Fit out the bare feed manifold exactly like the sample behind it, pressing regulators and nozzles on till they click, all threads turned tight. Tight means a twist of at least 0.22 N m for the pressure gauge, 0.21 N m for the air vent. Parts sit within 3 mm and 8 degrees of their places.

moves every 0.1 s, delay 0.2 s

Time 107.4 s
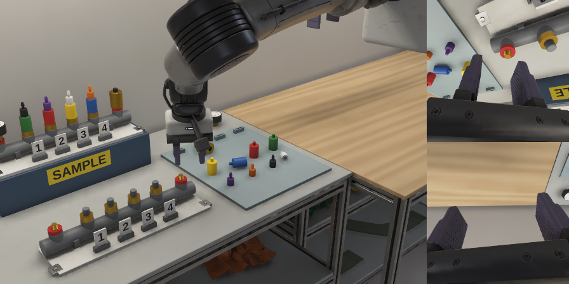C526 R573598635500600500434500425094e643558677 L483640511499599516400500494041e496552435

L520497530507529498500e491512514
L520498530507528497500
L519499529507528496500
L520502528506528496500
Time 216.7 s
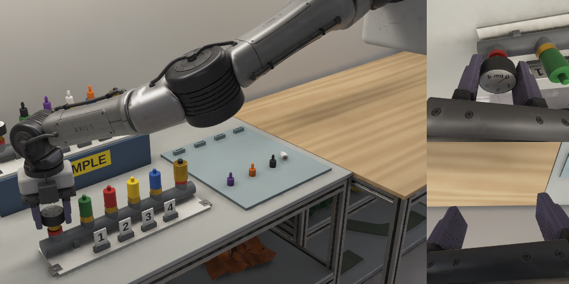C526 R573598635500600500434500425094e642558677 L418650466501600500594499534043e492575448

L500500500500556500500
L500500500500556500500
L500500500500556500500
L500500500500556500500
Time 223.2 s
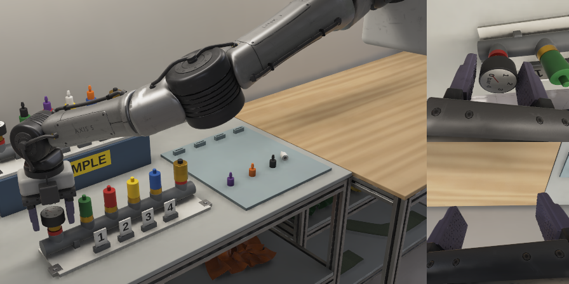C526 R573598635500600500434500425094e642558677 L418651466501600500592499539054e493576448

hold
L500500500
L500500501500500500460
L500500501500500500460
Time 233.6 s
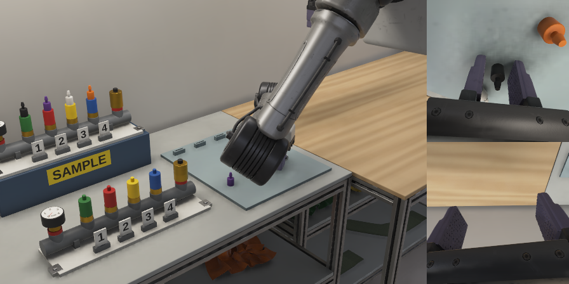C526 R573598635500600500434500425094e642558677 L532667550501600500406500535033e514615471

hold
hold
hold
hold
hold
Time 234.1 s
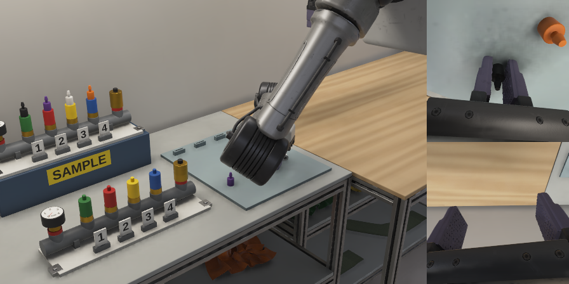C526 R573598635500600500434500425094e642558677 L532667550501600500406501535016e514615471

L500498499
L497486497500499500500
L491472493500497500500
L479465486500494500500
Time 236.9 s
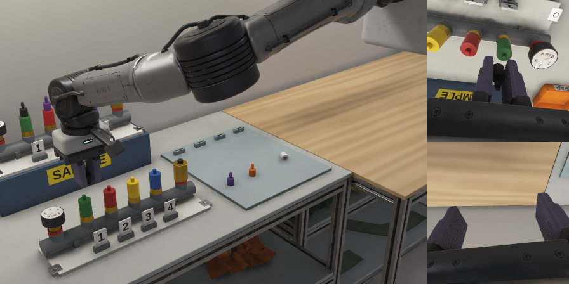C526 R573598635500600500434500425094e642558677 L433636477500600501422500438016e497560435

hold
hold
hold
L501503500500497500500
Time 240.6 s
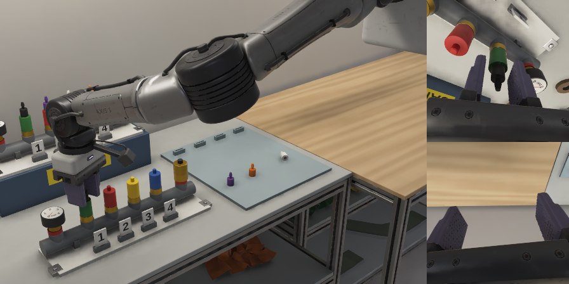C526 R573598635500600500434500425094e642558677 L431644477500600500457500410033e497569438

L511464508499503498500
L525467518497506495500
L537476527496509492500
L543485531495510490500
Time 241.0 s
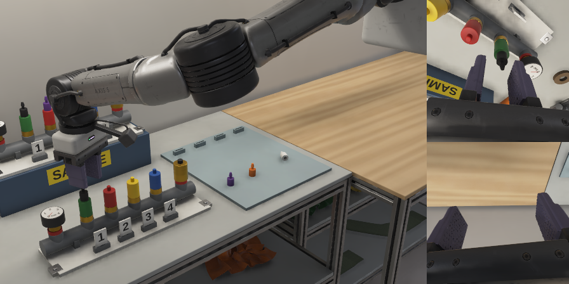C526 R573598635500600500434500425094e642558677 L434633479502600499455499411033e497562436

L545491532494511490500
L545494533494511491500
L545497534494511491500
L545499534493511491500
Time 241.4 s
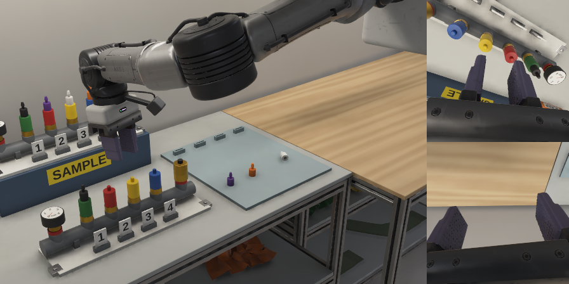C526 R573598635500600500434500425094e642558677 L452627492513599490442499419033e497559435

L545501533492511491500
L544502533492511491500e493530525
L543503533492511492500e489522528
L543504533492511492500e486515531
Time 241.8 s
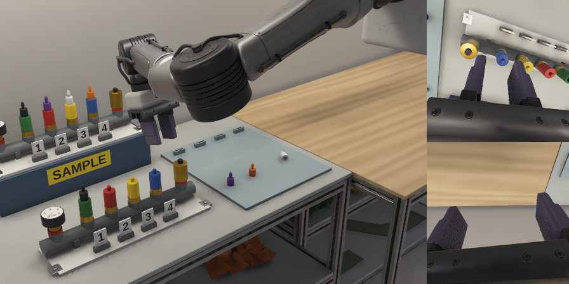C526 R573598635500600500434500425094e642558677 L471626506523595477430499429033e495570442

L543504532492510493500e485512535
L543505532491510493500e485512539
L543506531491511493500e485511544
L542507531491511494500e486510548
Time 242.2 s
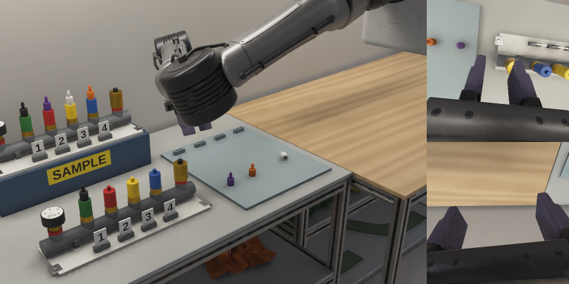C526 R573598635500600500434500425094e642558677 L486628518527589464420499440033e490578455

L542508532491510494500e487508552
L542509532491510494500e488505557
L542511531491510495500e491503561
L541512531490510496500e495502565
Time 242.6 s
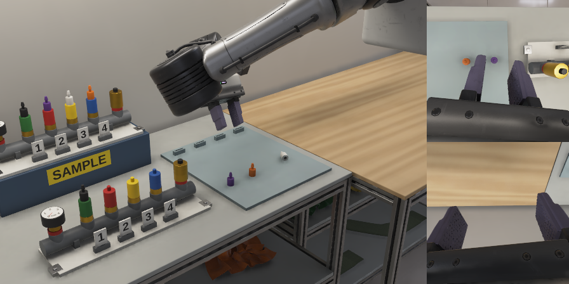C526 R573598635500600500434500425094e642558677 L507631533528579446411500455033e484582475

L541513531490510496500e500501569
L540515531490510496500e505499571
L538517529491510497500e510497570
L534519527492509498500e515494568
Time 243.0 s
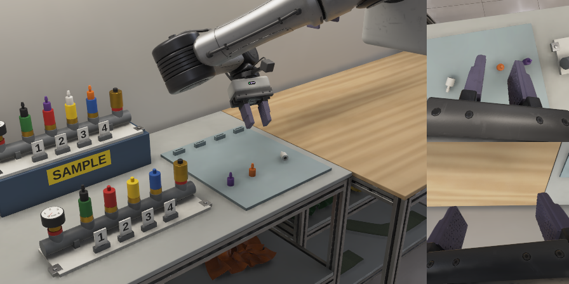C526 R573598635500600500434500425094e642558677 L524636546522569431405500469033e481583502

L528521522493507498500e518494559
L522521517495505498500e519496548
L514520511497504499500e516501531
L508517506
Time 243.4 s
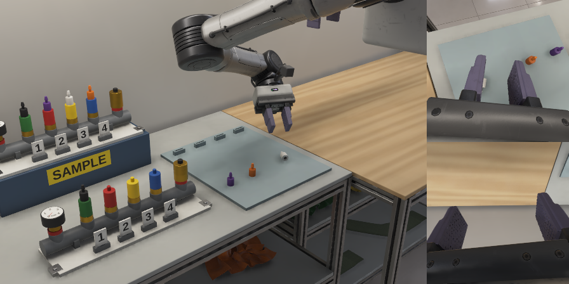C526 R573598635500600500434500425094e642558677 L537644556515559421402500481033e487581530

L503511502
L501504500500500500500
hold
L500500500
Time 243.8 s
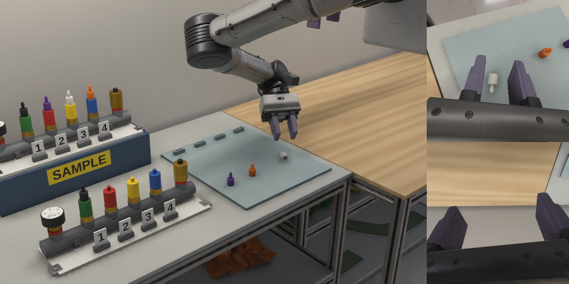C526 R573598635500600500434500425094e642558677 L540650559514557419401500483033e492583539

L500501500
L499508500
L499517500500499500500
L500523500
L501524499
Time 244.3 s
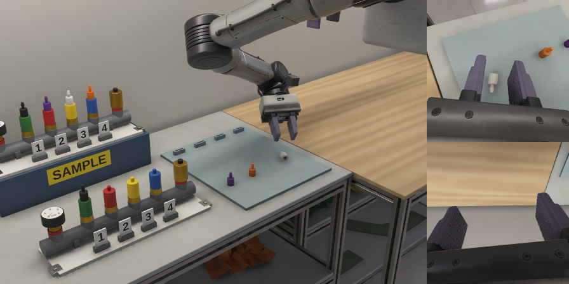C526 R573598635500600500434500425094e642558677 L540652559513557419401500483033e493584539

L500520500
L500514500
L500508500
hold
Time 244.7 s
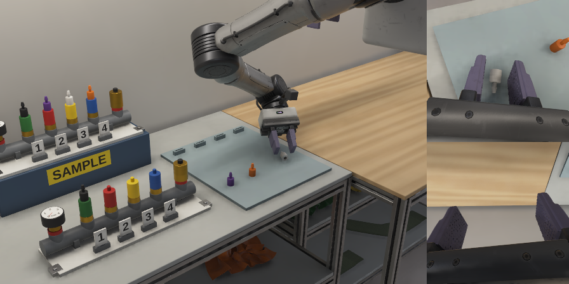C526 R573598635500600500434500425094e642558677 L540661559514557419402500482033e496589539

hold
hold
L500500501500500500467
hold
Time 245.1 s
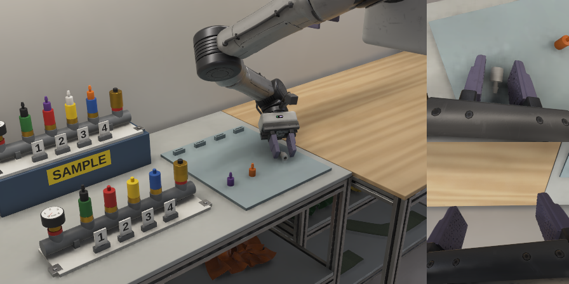C526 R573598635500600500434500425094e642558677 L540663559514557419402500483033e497590540

L500500500
hold
hold
hold
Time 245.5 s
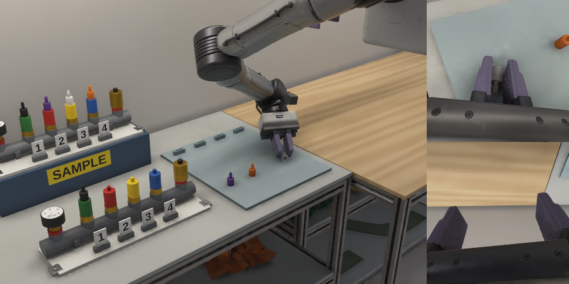C526 R573598635500600500434500425094e642558677 L540663559514557419402500483017e497590540

L499494499501499500500
L496482497502498500500
L490471492505496501500e476477484
L479466484511493503500
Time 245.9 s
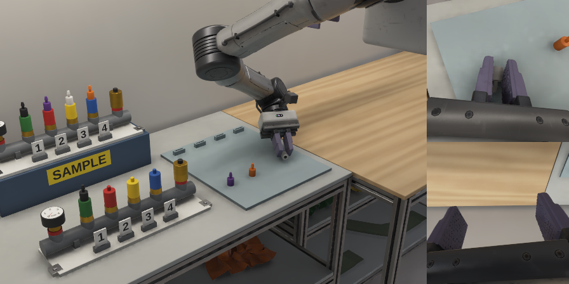C526 R573598635500600500434500425094e642558677 L540661558515558420402500482016e496590539

L470467477515490504500
L465472472518487505500
L464477470519486506500
L462481470519486508500
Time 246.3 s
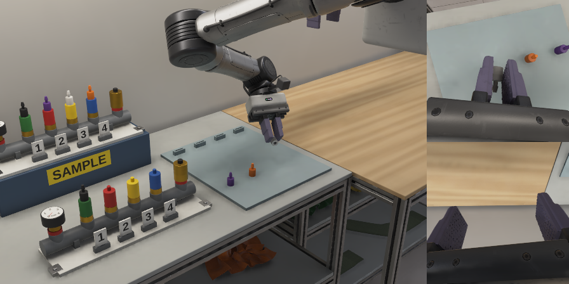C526 R573598635500600500434500425094e643558677 L531648551520572433404500471016e483578526

L461483470519486509500
L459484469519486510500
L458486468519486511500
L458488468519485513500e514475423
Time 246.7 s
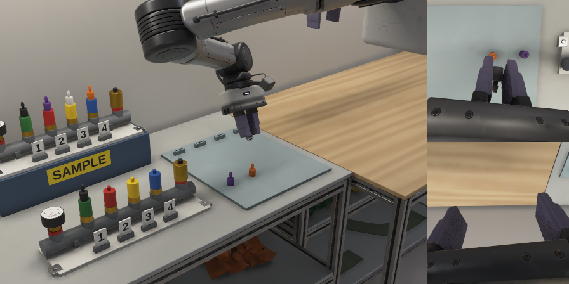C526 R573598635500600500434500425094e643558677 L515640539521590461413500451016e474565494

L457489469518485514500e520475426
L456490468517485515500
L455491467516485516500
L455492467516485517500
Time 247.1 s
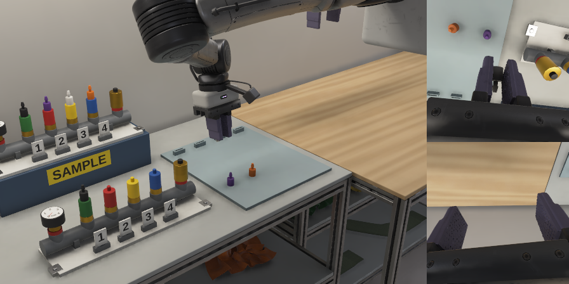C526 R573598635500600500434500425094e643558677 L496635525508599490425500434016e479554461

L454494466515485518500
L454496466514485519500
L454499466513485519500
L456503467511486519500
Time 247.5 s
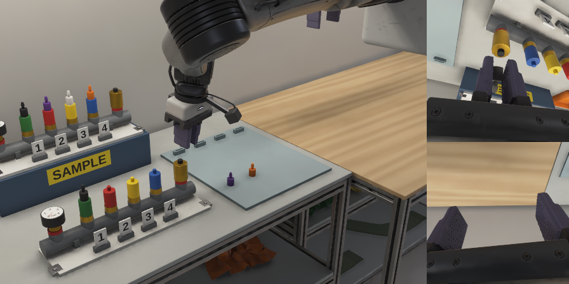C526 R573598635500600500434500425094e642558677 L477632511483598512442500419016e493547437

L460507469509487518500
L468512475507489515500
L477516482505492511500
L487518491503495506500
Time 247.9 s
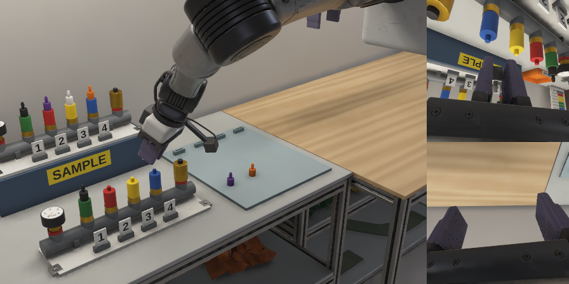C526 R573598635500600500434500425094e642558677 L460633497455587520459500409016e502544427

L494515496501498503500
hold
hold
L500500500
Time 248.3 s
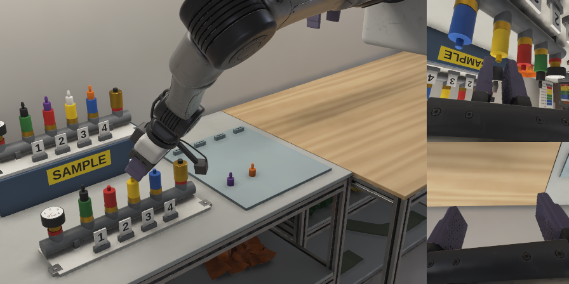C526 R573598635500600500434500425094e642558677 L455639493447582520464500407016e501545428

hold
L499501500
L499503500
L500505500
L500505500
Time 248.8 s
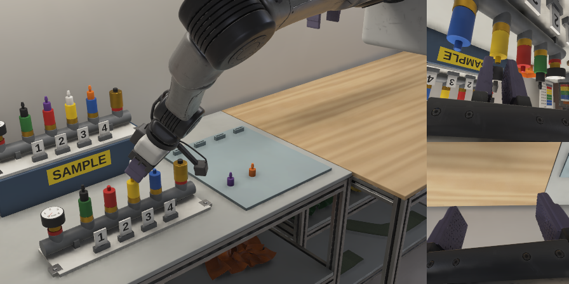C526 R573598635500600500434500425094e642558677 L454640493447582520464500407016e501545429

L500503500
L500502500
hold
L500502501
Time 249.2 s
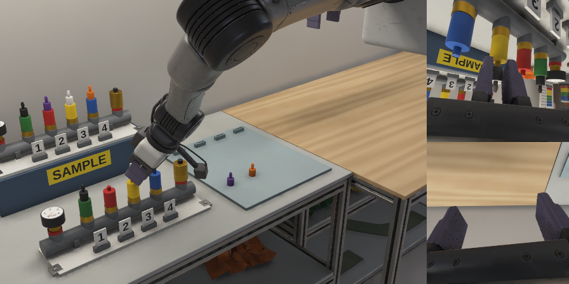C526 R573598635500600500434500425094e642558677 L454641493447582520464500407016e500546429

hold
L499502500
L499503500
L500505500
L500506500
hold
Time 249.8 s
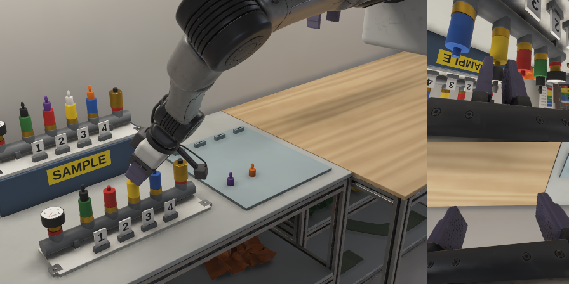C526 R573598635500600500434500425094e642558677 L454642493447582520464500407016e500546430

hold
L500500500500500500500
hold
hold
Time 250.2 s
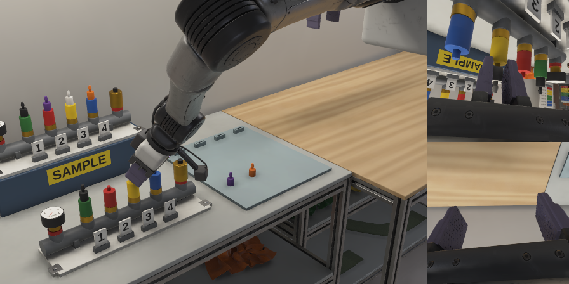C526 R573598635500600500434500425094e642558677 L454642493446582521464500407016e499546430

hold
L500500501500500500511
hold
hold
hold
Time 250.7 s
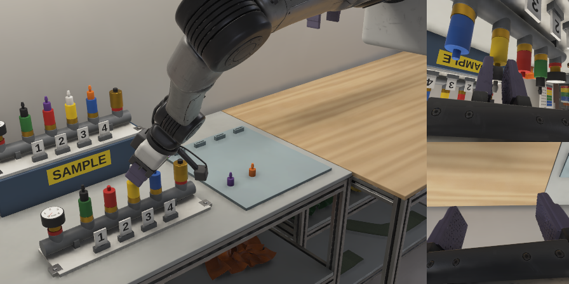C526 R573598635500600500434500425094e642558677 L454642493446582521464500407016e499546430

L500501500499500498500
L499502499496500491500
L497503500494499484500
L496502501492499479500
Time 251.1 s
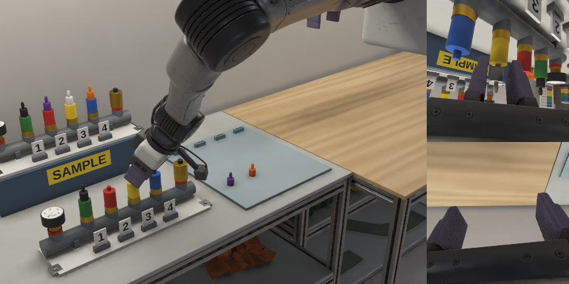C526 R573598635500600500434500425094e642558677 L455642493448583520464500407027e499546430

L496500502491500477500
L498499501492501477500
L499499501493500479500
L500499501493500482500
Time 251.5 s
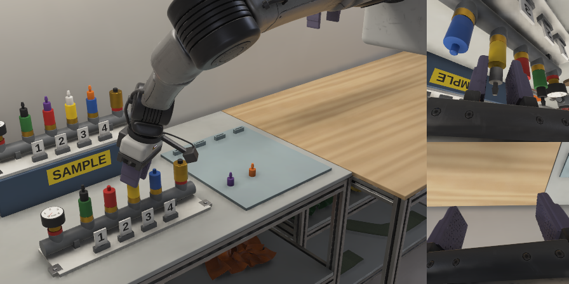C526 R573598635500600500434500425094e642558677 L453643494475596509465500406027e496547433

L500498502495500486500
L500499501497500492500
hold
L500500499499500499500
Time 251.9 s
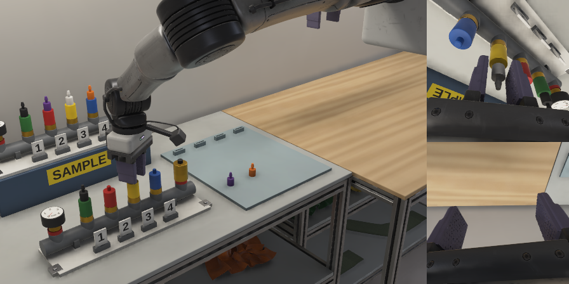C526 R573598635500600500434500425094e642558677 L453642494497600501464500407027e492549439

L500500500
L500500501500500500473
hold
hold
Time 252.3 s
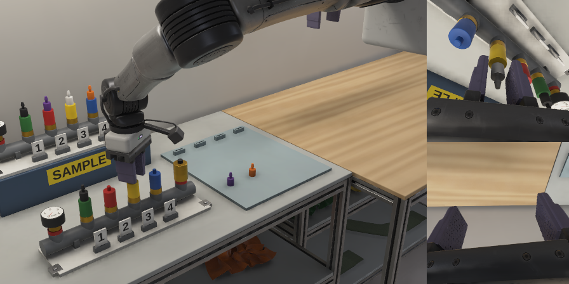C526 R573598635500600500434500425094e642558677 L453642494500600500465500406027e491549440

hold
hold
hold
hold
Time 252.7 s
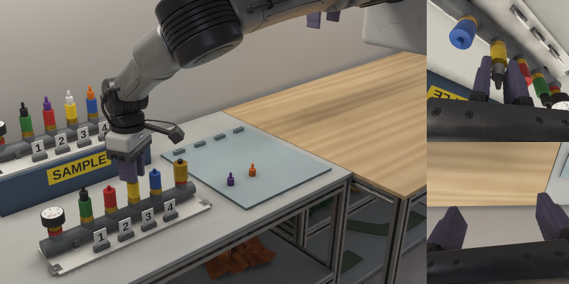C526 R573598635500600500434500425094e642558677 L453642494500600500465500406017e491549440

hold
L501505499
L503509498500500499500
L504512497499500499500
L505514496
L506516496498500499500
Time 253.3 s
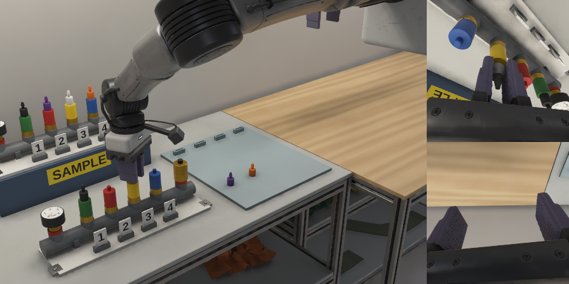C526 R573598635500600500434500425094e642558677 L453643494500600500465500406016e491549440

L506516495
hold
hold
L505509497499500499500
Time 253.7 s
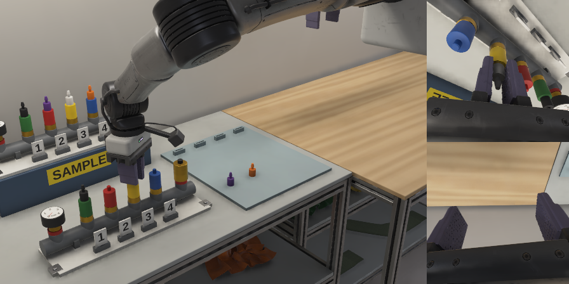C526 R572598635500600500434500425094e643558677 L453644494500600500465500407016e491549440

L503504498
L501501499500500500500
L500498500
L500497500
hold
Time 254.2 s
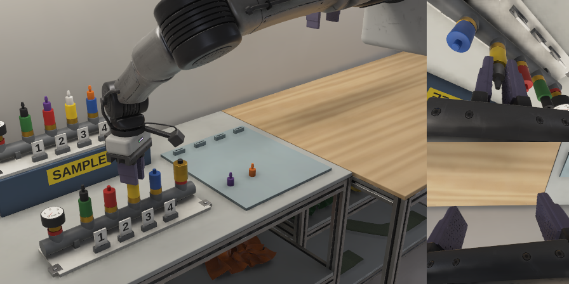C526 R573598635500600500434500425094e642559677 L453644494500600500465500407016e491550440

hold
L500500500
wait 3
L500500500500500500517
hold
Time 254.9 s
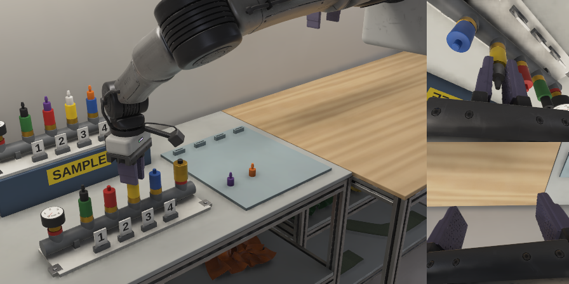C526 R573598635500600500434500425094e642558677 L453644494500600500465500407016e491550440

hold
hold
hold
hold
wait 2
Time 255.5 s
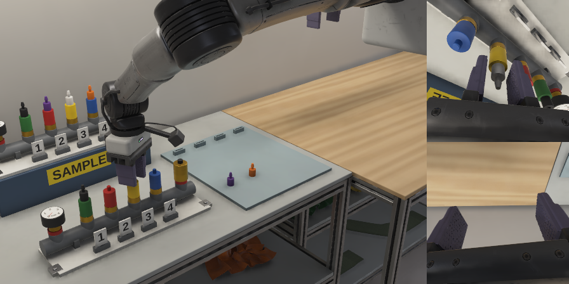C526 R573598635500600500434500425094e642558677 L453644494500600500464500407033e491550440

L500494500
L500481500
L504469503500501500500
L515466510500503500500
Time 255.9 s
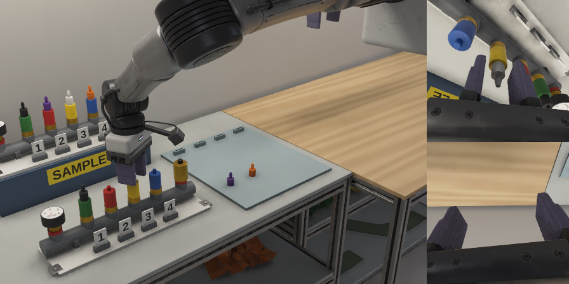C526 R573598635500600500434500425094e642558677 L453643494500600500465500407033e491549440

L527472518500505500500
L537485524500507500500
L541498527500508500500
L543508528500508500500
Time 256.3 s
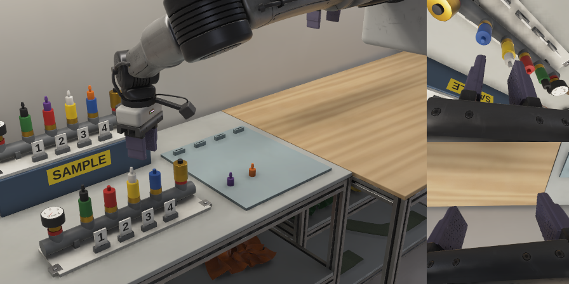C526 R573598635500600500434500425094e642558677 L460629499500600500460500408033e494546435

L543513528501508499500
L542516528501508499500
L540519527500508500500
L539522526500508500500e483515528
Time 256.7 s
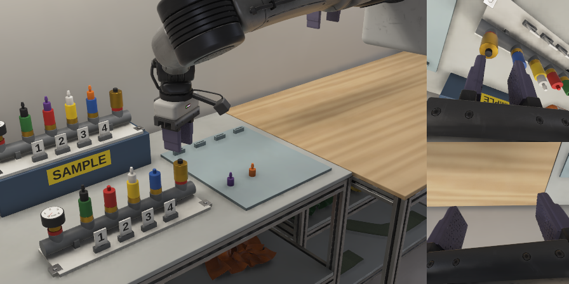C526 R573598635500600500434500425094e642558677 L476632510500600500450500413033e492548439

L538523525500507500500
L534524523500507500500
L531525519500506499500
L524524515500504499500
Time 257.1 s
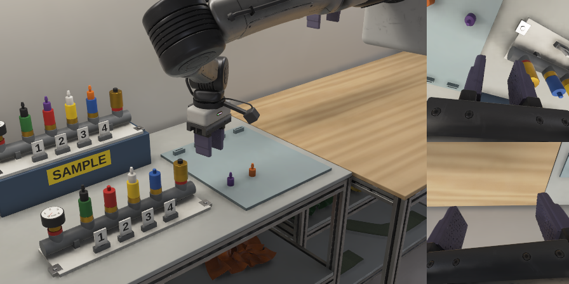C526 R573598635500600500434500425094e642558677 L494642522499600500440500420033e485555450

L517522511500503500500
L510518507
L505513503
L502507501
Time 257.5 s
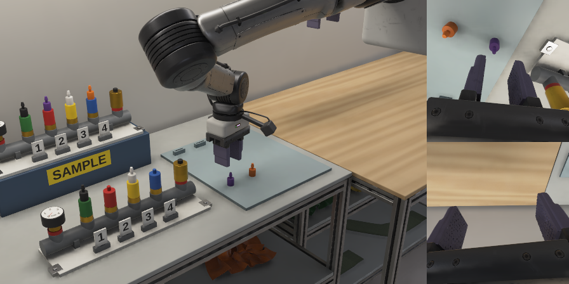C526 R573598635500600500434500425094e642558677 L504652528500600500435500424033e481564460

L500502500500501500500
hold
hold
hold
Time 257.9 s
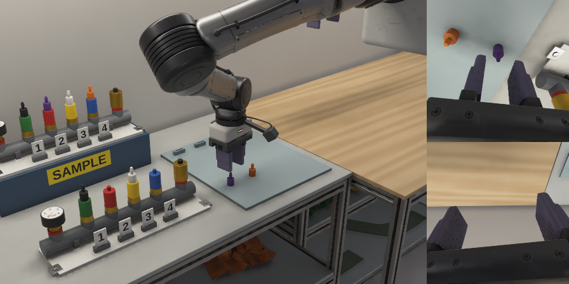C526 R573598635500600500434500425094e642558677 L505654528500600500435500424033e481566462

L500510500
L500520500
L501524500e500511508
L501522500e500510508
L500518499e500507507
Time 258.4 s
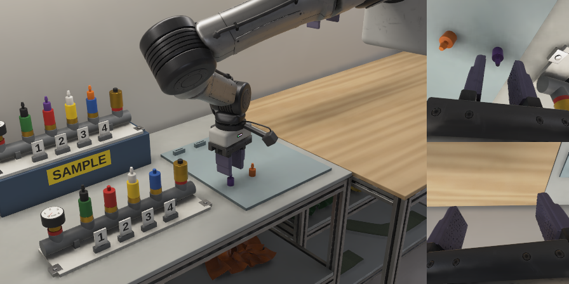C526 R573598635500600500434500425094e642558677 L504658528500600500435500424033e481568464

L500513500
hold
L500502500
hold
